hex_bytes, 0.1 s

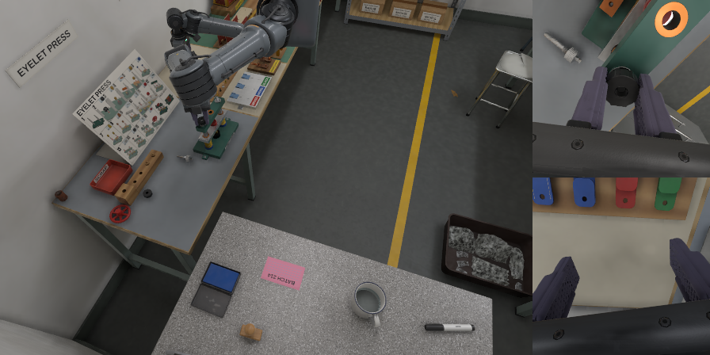R -423 984 1368, 0 100 0, -12 0 -99, 94. L -287 935 913, 0 100 0, 99 0 11, 30. Base. Camera 1919, -3 83 56, 100 4 0

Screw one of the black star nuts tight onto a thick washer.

80080080080080080000080080080080080080089F800800800
